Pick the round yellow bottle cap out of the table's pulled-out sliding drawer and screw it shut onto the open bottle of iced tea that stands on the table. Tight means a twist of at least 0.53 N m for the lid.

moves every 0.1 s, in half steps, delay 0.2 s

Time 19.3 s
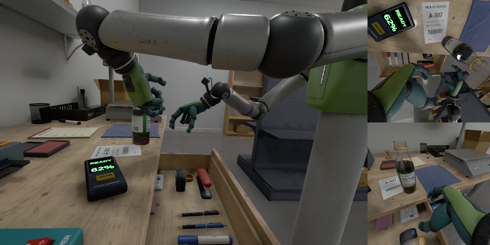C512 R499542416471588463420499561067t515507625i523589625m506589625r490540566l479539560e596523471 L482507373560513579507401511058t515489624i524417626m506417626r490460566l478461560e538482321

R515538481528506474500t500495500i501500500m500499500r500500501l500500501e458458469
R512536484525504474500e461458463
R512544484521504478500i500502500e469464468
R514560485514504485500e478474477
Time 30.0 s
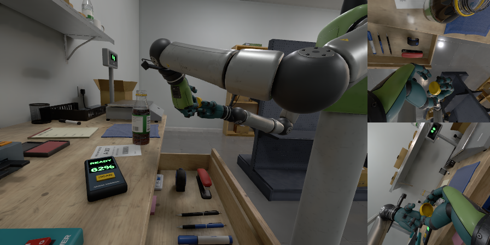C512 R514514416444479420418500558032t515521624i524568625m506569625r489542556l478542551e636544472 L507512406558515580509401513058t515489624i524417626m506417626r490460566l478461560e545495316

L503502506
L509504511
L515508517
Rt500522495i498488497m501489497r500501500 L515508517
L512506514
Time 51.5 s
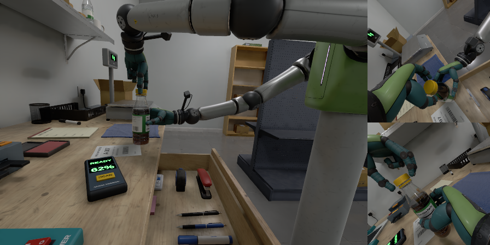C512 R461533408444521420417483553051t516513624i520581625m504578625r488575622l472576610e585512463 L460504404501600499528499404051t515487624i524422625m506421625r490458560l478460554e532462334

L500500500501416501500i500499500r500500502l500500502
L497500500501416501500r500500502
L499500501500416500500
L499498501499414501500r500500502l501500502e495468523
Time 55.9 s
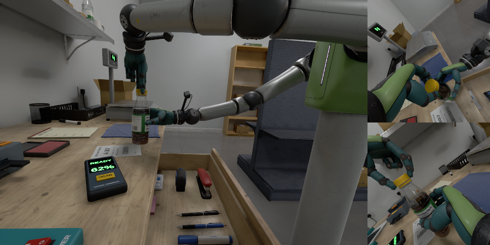C512 R461533408443521421418483555051t516512624i521580625m504577625r488574621l472576610e585512461 L459504404500600500523500403031t522477624i523429625m505433624r490457556l478458551e531464336

R500500500500500500500 L499500501500498500500
Lt485466487
hold
R503500500
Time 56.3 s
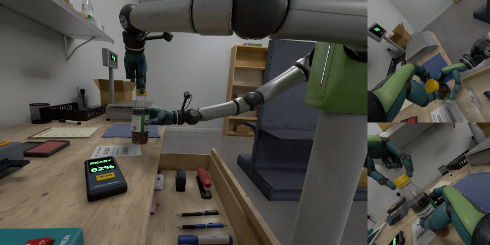C512 R460533408441520422419483556051t516512625i521580625m505577625r488574622l472576610e585512460 L459504404500600500524500403031t520477624i523429625m505432624r490457556l478458551e531464336

hold
Rt498525496i500487499m500493499r500498500 Lt493477493i500512497m501509497
Rt499506500i500497500m500498500r500499500 L503502500500500500500t497495499i500503499m500502499
R504500501t500499500i500501500m500501500r500501500l500501500 L503502500500496500500t500501500i500499500m500499500
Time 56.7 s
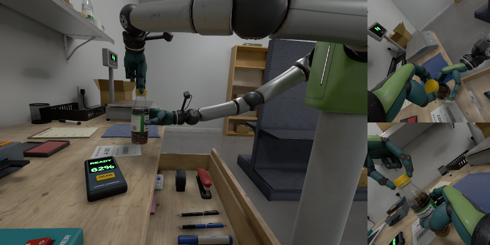C512 R460533408441520422419482556051t516512625i521580625m505577625r488574622l472576610e585512460 L459504404500600500524500403032t519477624i523429625m505432625r490457556l478458551e531464336

Rt500499500i500501500m500501500r500502500l500502500 L500502500500490500500t499501500i500498500m500498500
Rt500500499i500502500m500502500r500502500l500503500 L499502501500488500500t498501500i500498500m500498500
Rt499499500i500502500m500502500r500503500l500503500 Lt499502500i500498500m500497500
Rt499495499i500506500m500506500r500509500l500509500 L500498500500498500500t498507500i500494500m500493500r500501502l500501501
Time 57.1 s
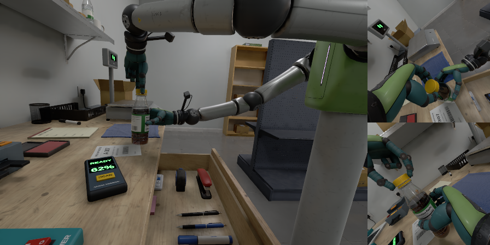C512 R461533408442520421419483555058t517508625i521583625m505579625r488576622l472577610e585512461 L459504404500600500530500405036t521479624i523427625m504430625r490457556l478458551e532464334

Rt498491500i500513500m500513500r500514500l501511499 L500490500t496513500i500489500m501487501r500504504l501503503
R503498503t498486499i500516500m500517500r500517500l501514497 L499480499t496515500i500484500m501483501r500501505l500501504
R509496508t499486500i500513500m500518500r500518500l500513495e510512512 L499470499t497516500i500482500m502482501r500501503l501501503
R512496517t500488499m500514500r500516500l500512495e519524515 L501464499t498516500i500482500m501482500r500500506l501501506
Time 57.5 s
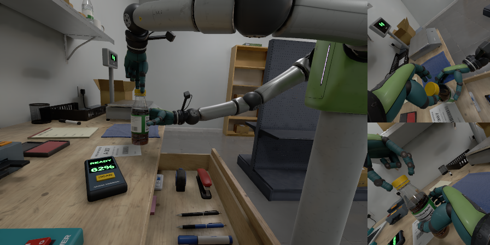C512 R461533408443521421418483555074t516502624i521593626m504589625r487587622l472587609e585512462 L459503404500600500532500405054t518488624i523419625m505421625r490459558l478460553e532464333

R518494525i500505499r500511499l500509496e530536509 L506460497t499516499i500487500m501482500
R521488528499500501500r500506499l500505498e526526528 L506460494t500511498i500493499r500501505
R524484533l499503498e512500572 L508460491i500496499
R534484549501500499500r500501500l499502499 L515458484t500502499
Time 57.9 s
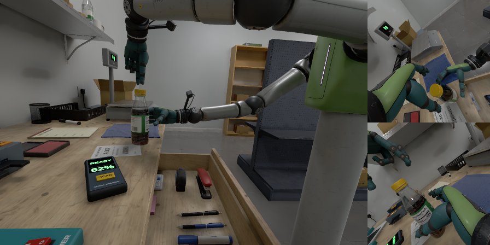C512 R465531413443520420418482554096t515488623i521605625m504606625r487606622l472602603e591518466 L460494403500600500532500405096t515510624i523397625m506396626r490460565l479461559e532459333

R545482560 L523456475
R544476561 L526456472
R541466555 L528458471
R534466549 L525466474499500499500
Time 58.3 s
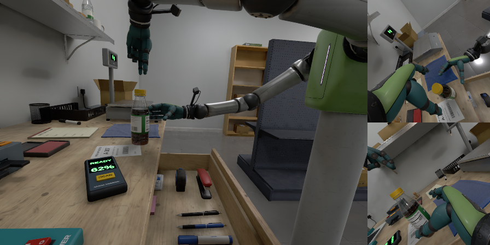C512 R473527425443521421418482555096t515488623i521605624m504606625r487607621l472604602e593513489 L464484399500600500532500405096t515512623i523395624m506394626r490460566l479461559e534456327

R528472537 L521472481e509482476
R519478529 L515478484
R515486519 L510486490
L504494496
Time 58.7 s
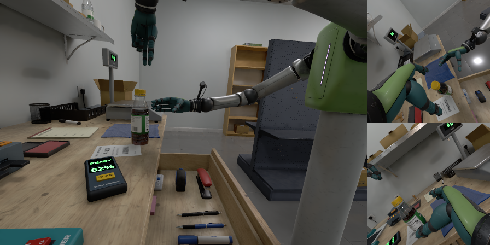C512 R479520434443521421418483555096t515488623i521605624m504606625r487607621l471604602e597508503 L469477394500600500532500405096t515512623i523395624m506394626r490460566l479461559e536453321

hold
hold
R500500500
hold
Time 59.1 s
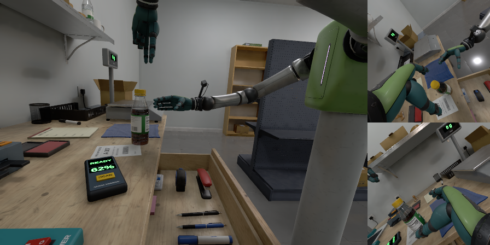C512 R480520435443520421418482554096t515488623i521605624m504606625r487607621l471604602e598507504 L470477393500600500532500405096t515512623i523395624m506394626r490460566l479461559e536452320

hold
hold
hold
hold
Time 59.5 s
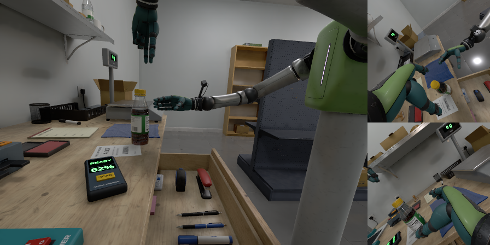C512 R480520435443520420418482554096t515488623i521605624m504606625r487607621l471604602e598507504 L470477393500600500532500405096t515512623i523395624m506394626r490460566l479461559e536452320

hold
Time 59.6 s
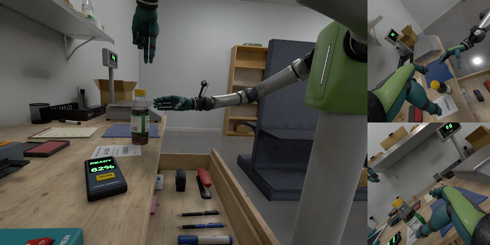C512 R480520435443520420418482554096t515488623i521605624m504606625r487607621l471604602e598507504 L470477393500600500532500405096t515512623i523395624m506394626r490460566l479461559e536452320

hold
hold
hold
hold
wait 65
done
